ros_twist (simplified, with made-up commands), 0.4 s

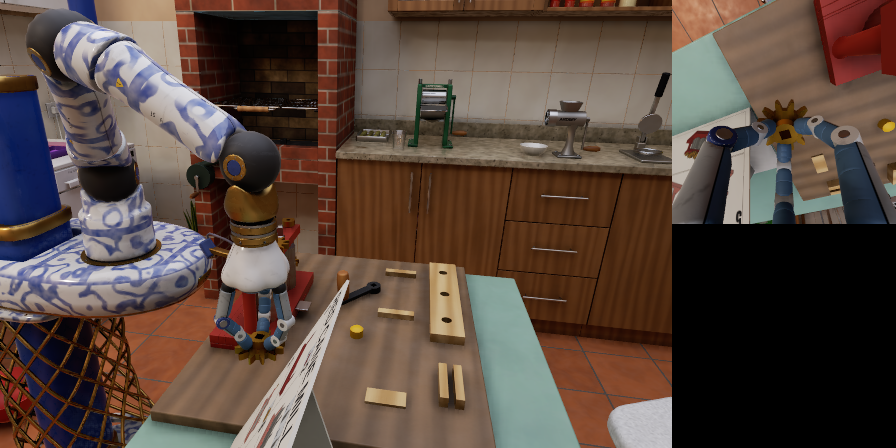R 479 -274 123, 0 0 -100, 77 64 0, 22, tips 0 -18 146, 19 11 146, -15 9 146. Base. Camera 688 -783 496, -18 92 -35, 98 20 1

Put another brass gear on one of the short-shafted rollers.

twist: {linear: {x: -0.058, y: 0.155, z: 0.189}, angular: {x: 0.00, y: 0.00, z: 0.42}}
gripper: {position: 0.007}
thumb: {thumb_x: 0.000, thumb_y: 0.000, thumb_z: 0.000}
index: {index_x: -0.003, index_y: -0.001, index_z: -0.002}
middle: {middle_x: 0.003, middle_y: -0.001, middle_z: -0.001}
cmd_vel: {linear: {x: 0.000, y: 0.000}, angular: {z: 0.000}}
